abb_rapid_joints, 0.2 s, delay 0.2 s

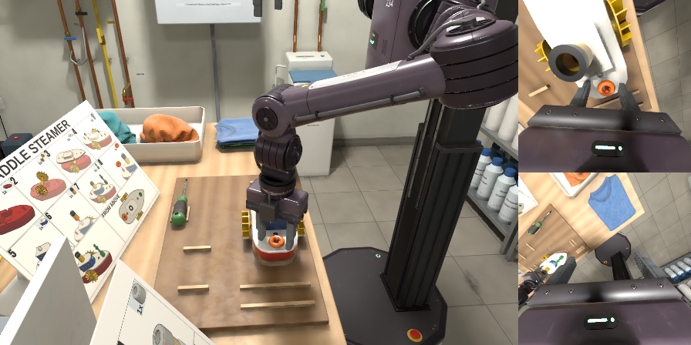R joints 164 28 -130 111 -73 58 -170, 396 -151 437, 0 0 -100, -53 -85 0, 110. L joints 104 68 -125 106 -67 -1 5, 423 358 79, 0 0 -100, -86 51 0, 52. Torso joints 754. Base. Camera 498 950 615, -6 -84 -53, -100 7 0
T_ROB_R: MoveAbsJ [163.7,28.1,-129.9,111.1,-73.4,58.2,-169.8], vmax, fine, tool0;
T_ROB_R: g_MoveTo 110.0;
T_ROB_L: MoveAbsJ [104.2,68.1,-125.3,105.7,-67.1,-0.9,5.0], vmax, fine, tool0;
T_ROB_L: g_MoveTo 51.6;
Set_torso [753.6];
Set_base [0.0,0.0,0.0];

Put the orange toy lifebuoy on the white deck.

T_ROB_R: MoveAbsJ [163.9,28.3,-129.8,111.3,-73.5,58.3,-169.8], vmax, fine, tool0;
T_ROB_L: MoveAbsJ [105.5,69.0,-124.6,106.7,-69.0,-0.5,5.2], vmax, fine, tool0;
T_ROB_L: g_MoveTo 52.1;
